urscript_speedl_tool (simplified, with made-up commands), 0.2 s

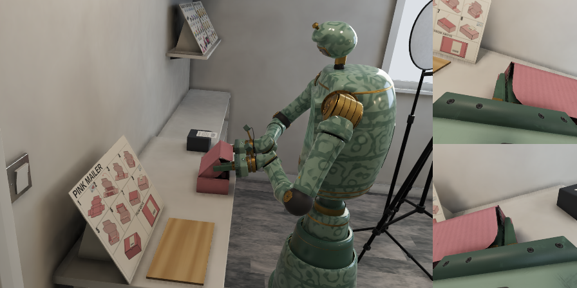R 53 642 1534, -98 20 8, 9 4 100, 2. L 44 642 1353, -98 20 2, 1 -4 100, 2. Base. Camera 1551, 3 37 93, 100 -7 0

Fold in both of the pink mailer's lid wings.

right: speedl(in_tool([-0.023, 0.003, -0.009, 0.08, 0.33, -0.05]), a=5)
right: rq_move(255)
left: speedl(in_tool([-0.028, -0.002, -0.008, -0.07, 0.32, 0.02]), a=5)
left: rq_move(255)
set_base([0.000, 0.000, 0.00])
